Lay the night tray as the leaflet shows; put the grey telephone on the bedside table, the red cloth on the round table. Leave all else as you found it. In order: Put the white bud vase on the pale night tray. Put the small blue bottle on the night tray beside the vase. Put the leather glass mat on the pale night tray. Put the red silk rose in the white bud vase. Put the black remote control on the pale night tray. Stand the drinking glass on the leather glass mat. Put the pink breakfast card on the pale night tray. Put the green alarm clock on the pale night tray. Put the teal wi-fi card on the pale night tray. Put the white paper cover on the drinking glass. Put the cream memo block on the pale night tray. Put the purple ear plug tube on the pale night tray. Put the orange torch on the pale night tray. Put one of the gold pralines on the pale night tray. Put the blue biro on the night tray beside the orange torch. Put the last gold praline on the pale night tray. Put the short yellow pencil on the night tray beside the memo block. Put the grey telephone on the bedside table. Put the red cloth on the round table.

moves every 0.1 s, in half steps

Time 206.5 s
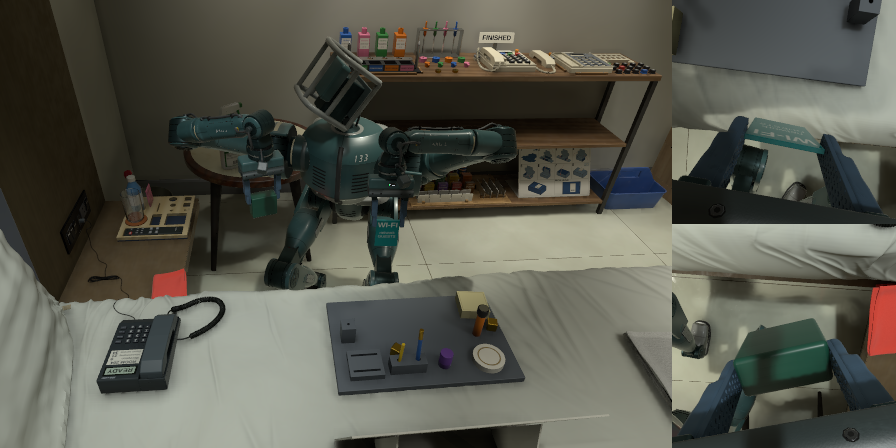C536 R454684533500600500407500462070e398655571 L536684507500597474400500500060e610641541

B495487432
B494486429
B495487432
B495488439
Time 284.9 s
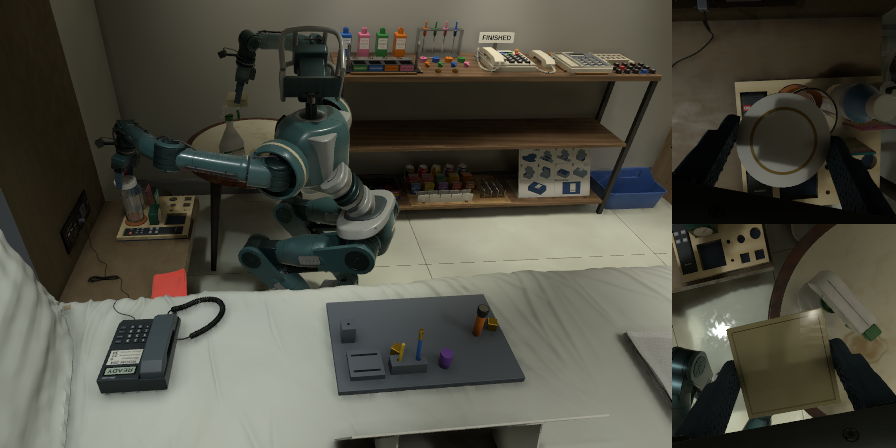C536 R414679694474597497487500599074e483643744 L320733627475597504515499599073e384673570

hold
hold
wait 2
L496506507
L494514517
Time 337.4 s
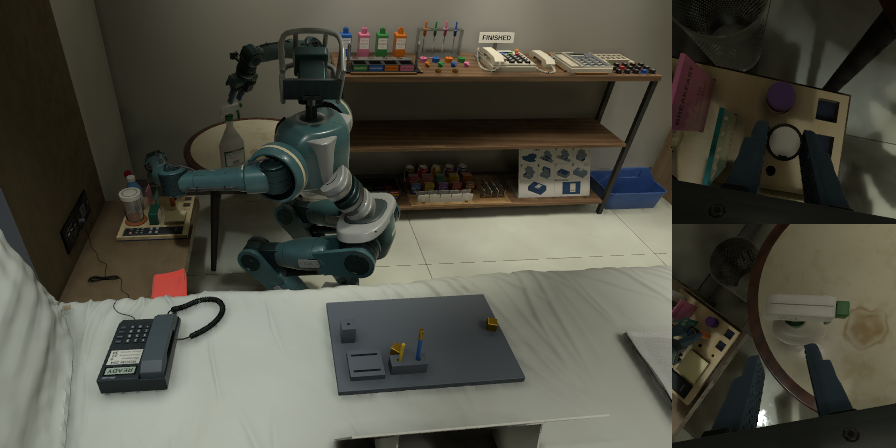C536 R410684699462588528559500581035e480645739 L345763664495588547599500510027e384698574

L500502500500500500506
hold
hold
hold
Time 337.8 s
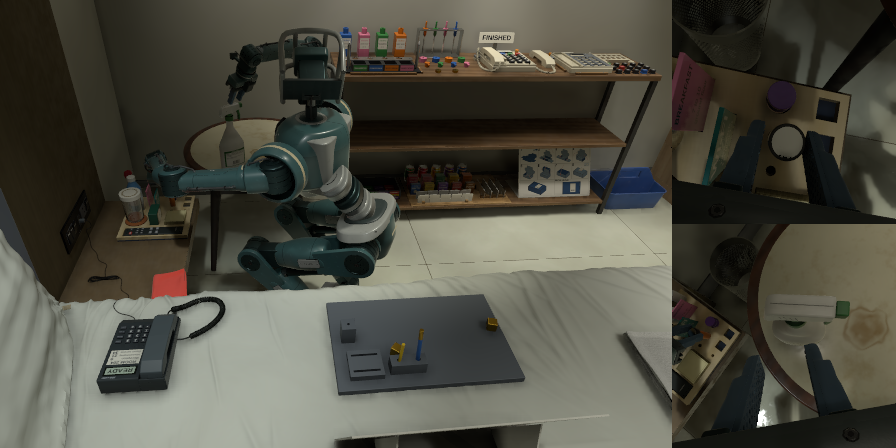C536 R410684699462588528559500581035e480645739 L345764664496588547599499510033e384698574

hold
L500496500
L500486500
L500472498
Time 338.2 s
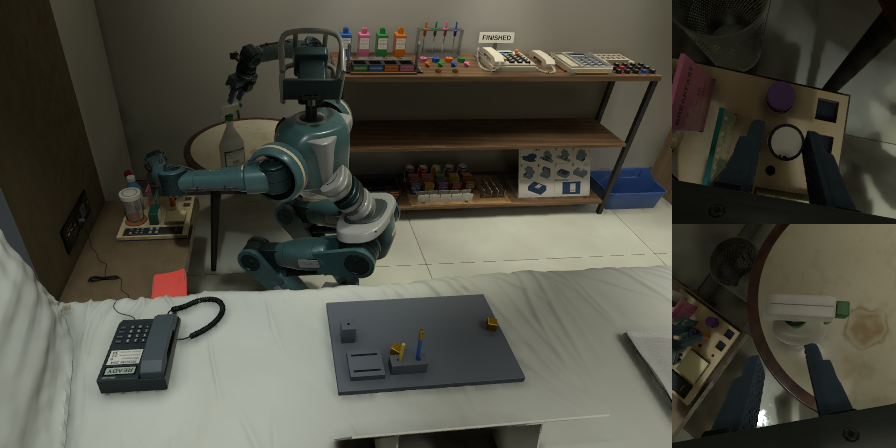C536 R410684699462588528559500581035e480645739 L345763664496588547599500510033e384697574

L506460493498498502500
L514446485e495458474
L524434475496498499500
L533428462494496499500
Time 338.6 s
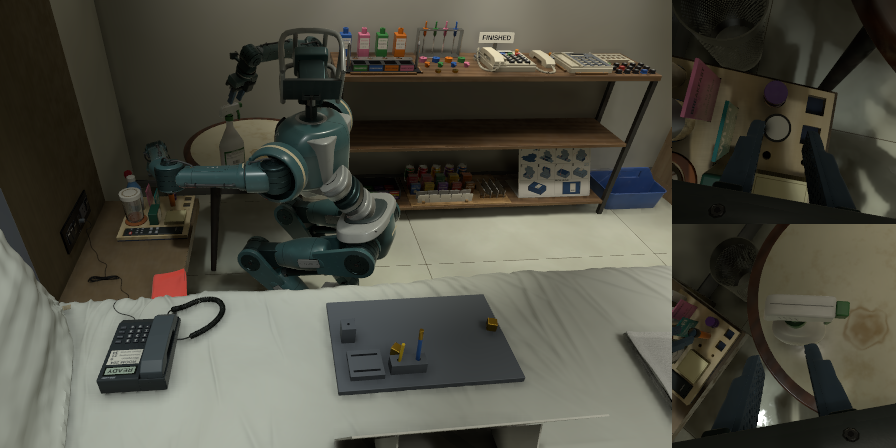C536 R410684699462588528559500581035e480645739 L348751661494589545599500512033e383690569

L543426454492494498500
L546424449492494498500
L548424449493494496500e512444447
L548424449493494496500
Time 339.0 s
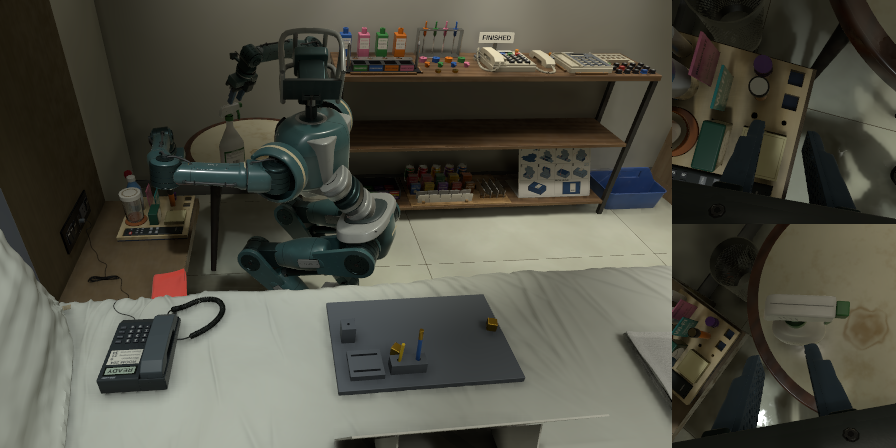C536 R410684699462588528559500581035e480645739 L357735650493591541599500517033e384678557

L548426449490494498500
L548426447490494498500
L548424449492494498500
L548422449493492496500
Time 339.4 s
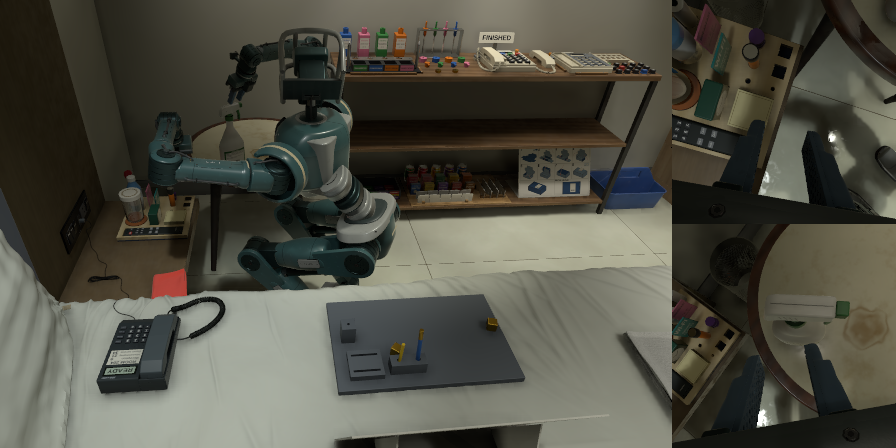C536 R410684699462588528559500581035e480645739 L366721641493593536598500521033e388669547

L548422449493492496500e525460462
L548424449490494498500e526458465
L548424447490494498500e528462467
L548424447492494498500e527468469
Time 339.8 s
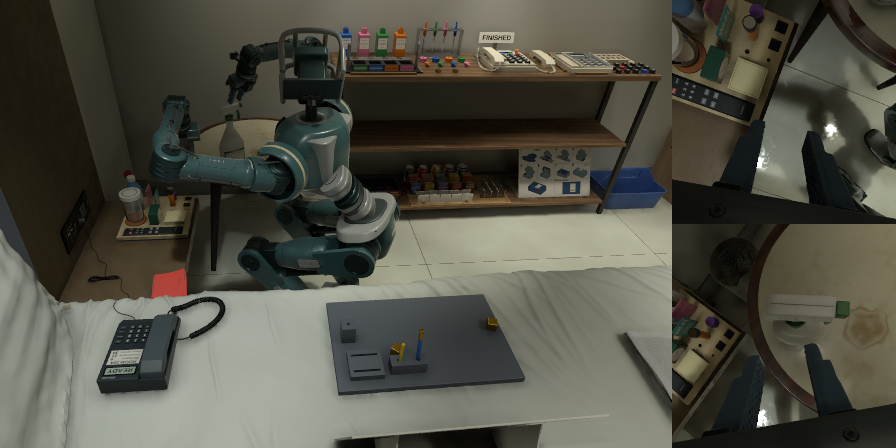C536 R410684699462588528559500581035e480645739 L378703629492595529596500527033e394661539

L548426451493494496500e526470473
L543430454493494496500
L537440461492496498500
L527456471494498499500
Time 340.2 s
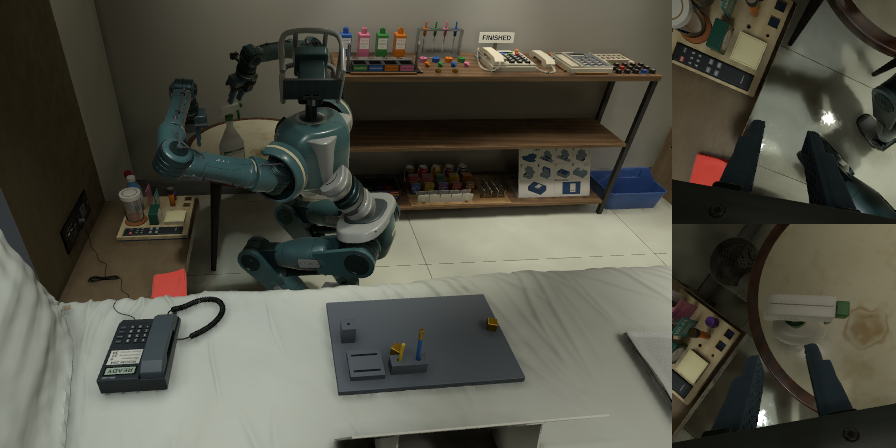C536 R410684699462588528559500581035e480645739 L388688619492597524595500531033e400655534

L516474483497498497500
L508488492
hold
hold
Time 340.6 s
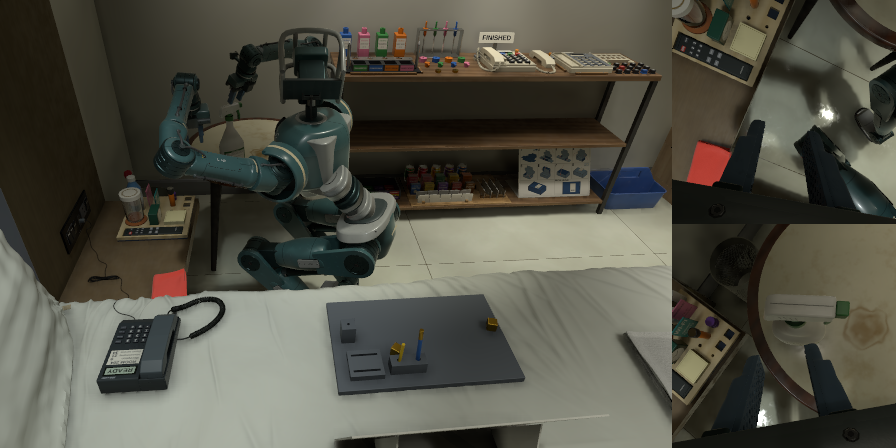C536 R410684699462588528559500581035e480645739 L390684617493597523595500532033e401654533

hold
B499500506
B498500519
B496500535
B494501549
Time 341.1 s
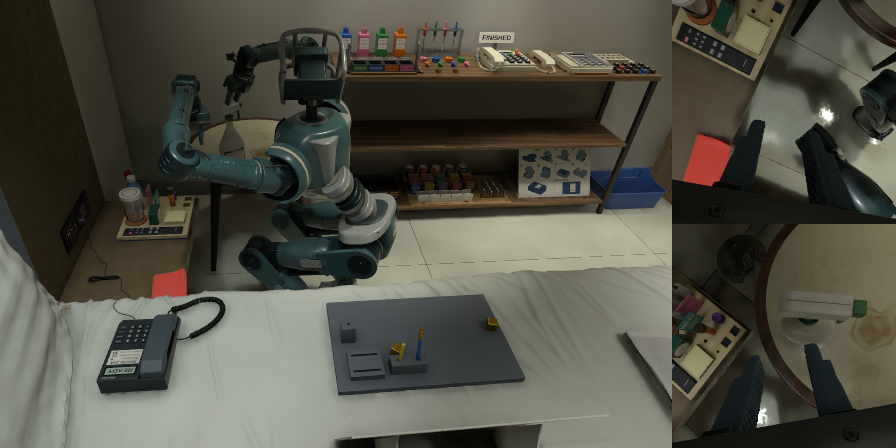C536 R407684694461588526555500584035e474645738 L391685611492597522593499537033e406654528

B493501561
B492501568
B492500570
B492500567
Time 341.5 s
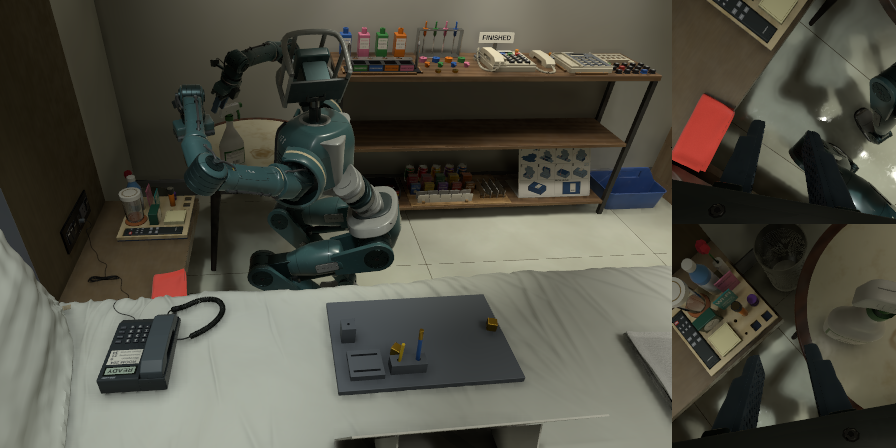C536 R397684675457588518537500593035e455645731 L397685590487597521584499554033e428654512

B493500560
B494500548
B496500534
B498500518
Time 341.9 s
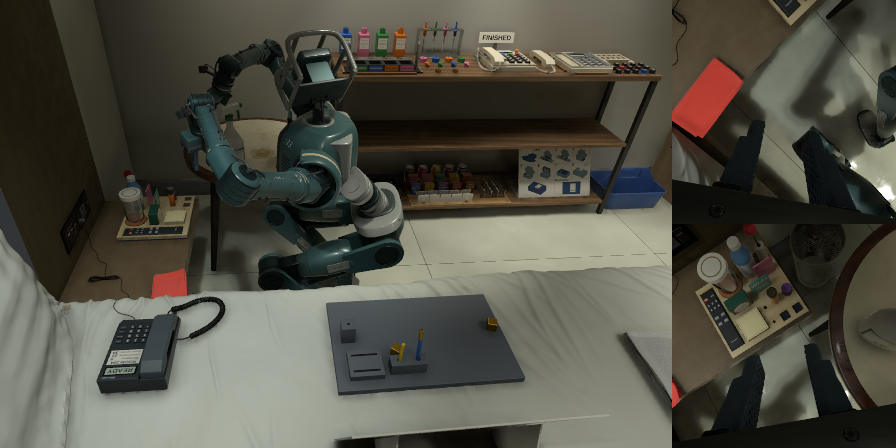C536 R392684660455588512524500597035e441645723 L405685577485597519576499565033e447654503

B499501510
B499501516
B497502532
B495503549
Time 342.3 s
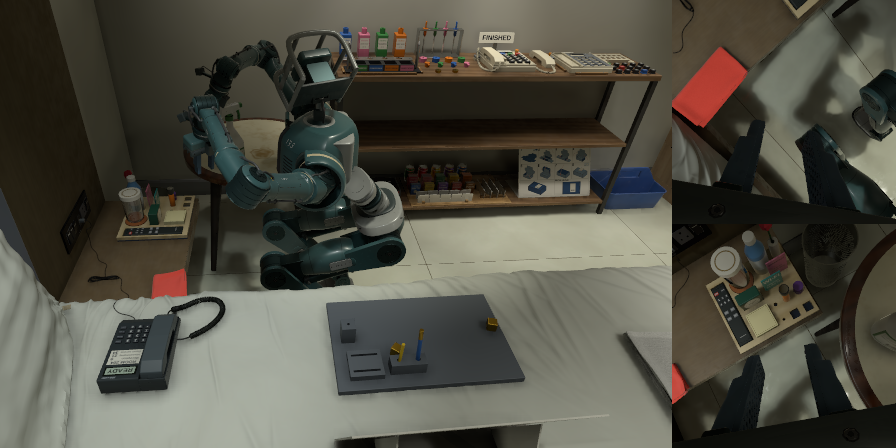C536 R391684653454588508518500598035e436645720 L408685570484597517571500570033e455654500

B493504561
B493504568
B493503570
B493503567
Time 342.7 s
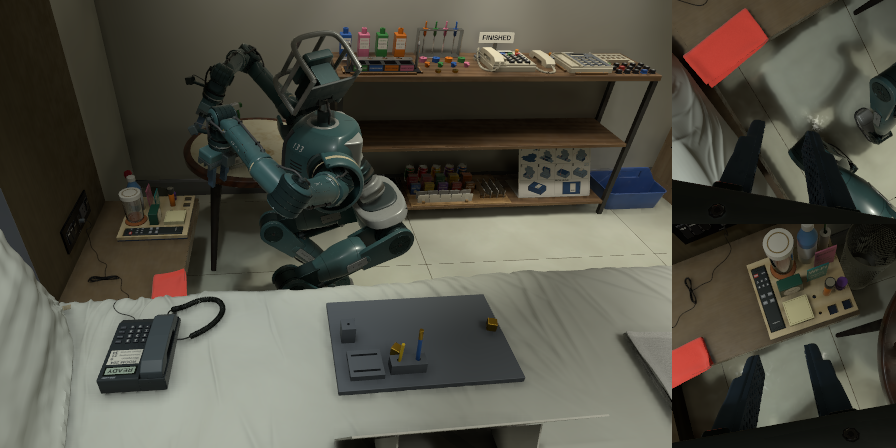C536 R389684630453588499498500600035e420645704 L422685552480597514557499582033e481654492

R500500500 B494503560
B495503549
B496502535
B498501518
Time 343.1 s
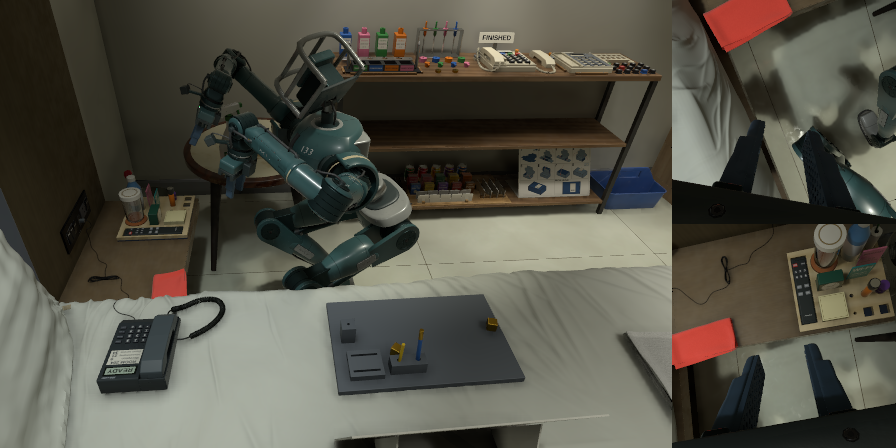C536 R391684612454588493483500599035e411645690 L435685541478597511544499590033e503654490

B499500510
B499501516
B498503533
B497505549
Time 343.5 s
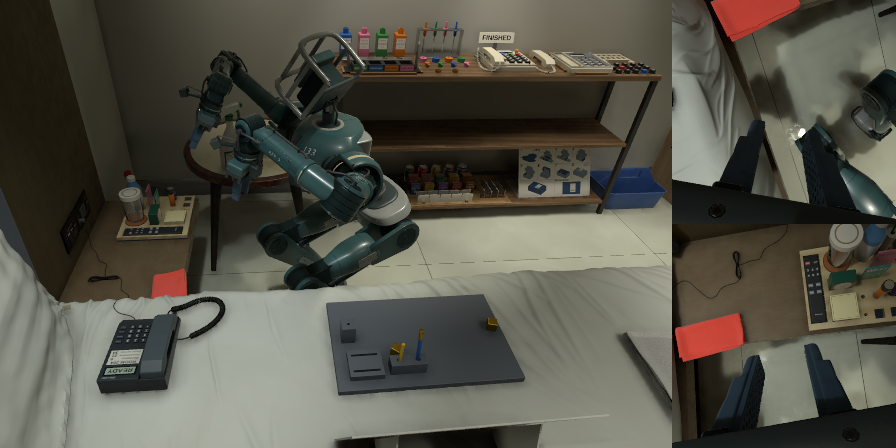C536 R392684608454588490479500598035e407645685 L439685538478597510540500592033e511654490

B495506561
B494506567
B494506570
B495506568
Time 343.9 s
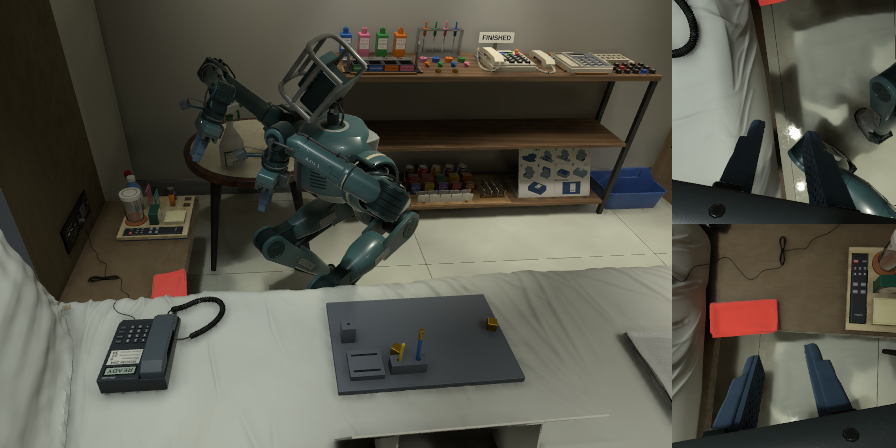C536 R399684583457588481459500591035e399645663 L460685524476597505520499598033e538654492

B496505561
B497504549
B497503535
B498502518
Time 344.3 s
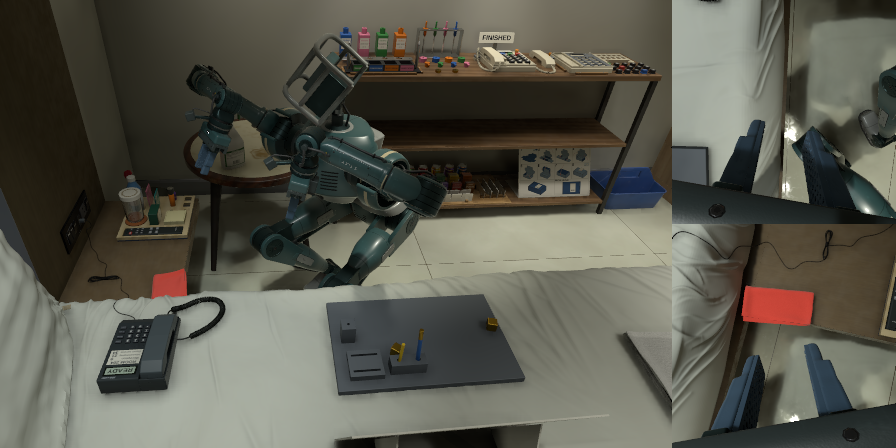C536 R407684567460588475447500585035e395645646 L476685518476597502506499600033e559654497

B500501510
B500502516
B499504532
B498506548
